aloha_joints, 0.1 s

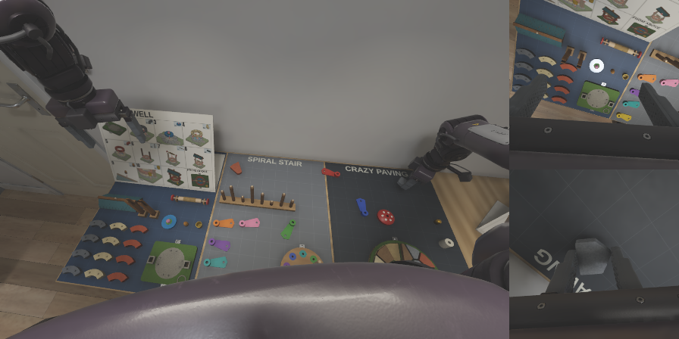R joints 76 64 -118 43 -55 24 39, 424 -650 43, 0 0 -100, -63 77 0, 40. L joints 136 43 -133 99 -78 30 136, 498 277 345, 0 0 -100, 0 -100 0, 110. Torso joints 807. Base. Head -8 56. Camera 128 -12 704, 55 -8 -83, -14 -99 0
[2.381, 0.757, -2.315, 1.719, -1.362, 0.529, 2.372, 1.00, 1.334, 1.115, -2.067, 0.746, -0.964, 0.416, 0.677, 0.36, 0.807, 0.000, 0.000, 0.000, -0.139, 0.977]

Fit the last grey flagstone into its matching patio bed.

[2.383, 0.759, -2.315, 1.722, -1.363, 0.528, 2.373, 1.00, 1.430, 1.297, -2.036, 1.027, -1.017, 0.262, 0.660, 0.27, 0.807, 0.000, 0.000, 0.000, -0.140, 0.977]
